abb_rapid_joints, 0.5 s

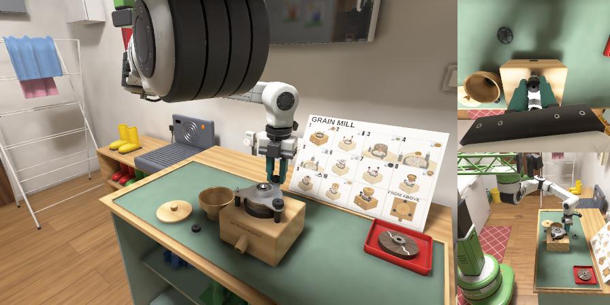R joints -70 83 104 109 -78 -79 128, 737 95 169, 0 0 -100, 18 -98 0, 25. Torso joints 427. Camera 149 -194 516, 73 57 -38, 61 -79 -3
MoveAbsJ [-69.5,82.9,103.7,109.5,-77.9,-78.6,127.9], vmax, fine, tool0;
g_MoveTo 25.5;
Set_torso [427.1];

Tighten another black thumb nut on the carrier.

MoveAbsJ [-69.2,83.5,104.1,109.3,-78.3,-78.1,140.5], vmax, fine, tool0;
g_MoveTo 40.8;
